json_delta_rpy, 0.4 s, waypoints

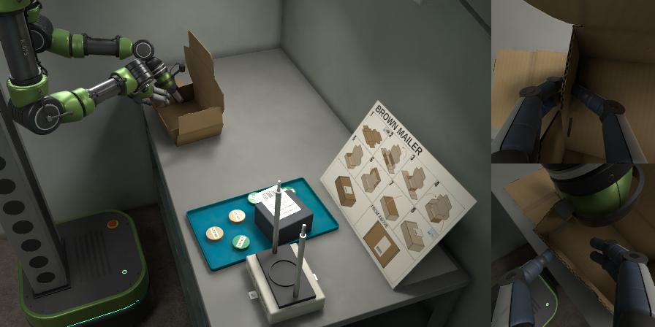R 405 59 874, 54 36 -76, 77 -58 27, 51, tips 0 -35 145, 12 33 147, -12 33 147. L 501 129 821, 42 21 -88, 14 -98 -17, 0, tips 0 4 142, 12 -9 146, -12 -10 145. Base. Camera 175 -1364 1814, 28 70 -66, 93 -37 0

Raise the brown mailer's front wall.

{"right": {"position": {"x": -28.7, "y": -1.5, "z": -22.8}, "rotation": {"roll": -10.1, "pitch": 2.1, "yaw": 2.7}, "grip": 0.33, "thumb": {"thumb_x": 0.0, "thumb_y": 9.2, "thumb_z": -1.0}, "index": {"index_x": 0.0, "index_y": 0.1, "index_z": 0.0}, "middle": {"middle_x": 0.0, "middle_y": -0.5, "middle_z": -0.2}}, "left": {"position": {"x": -7.5, "y": 0.7, "z": -18.1}, "rotation": {"roll": -0.7, "pitch": 1.2, "yaw": 0.0}, "thumb": {"thumb_x": 0.0, "thumb_y": -21.7, "thumb_z": -13.6}, "index": {"index_x": 0.0, "index_y": 23.4, "index_z": -10.7}, "middle": {"middle_x": 0.0, "middle_y": 22.5, "middle_z": -9.8}}}
